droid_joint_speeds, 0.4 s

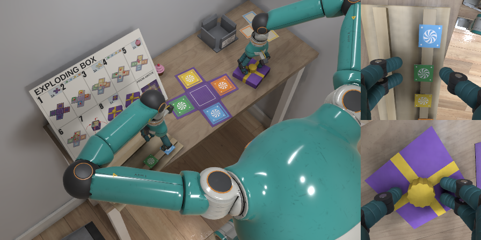R joints 132 77 -121 108 104 -60 -27, 493 -279 821, -1 -1 -100, 25 97 -1, 48, tips 0 -33 146, 12 32 146, -12 32 146. L joints 111 85 -81 131 -82 81 -96, 396 225 877, 0 1 -100, -97 -23 -1, 47, tips 0 32 145, 12 -31 147, -12 -31 147. Torso joints 388. Base. Camera -162 503 2021, 43 -29 -85, -56 -83 0

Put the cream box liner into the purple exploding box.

[0.00, 0.00, 0.00, 0.00, 0.00, 0.00, 0.00, 0.70, 0.000, 0.012, 0.000, 0.000, -0.014, 0.000, 0.000, -0.013, 0.000, 0.00, 0.00, 0.00, 0.00, 0.00, 0.00, 0.00, 0.63, 0.000, 0.000, 0.000, 0.000, 0.000, 0.000, 0.000, 0.000, 0.000, 0.000, 0.000, 0.000, 0.000]
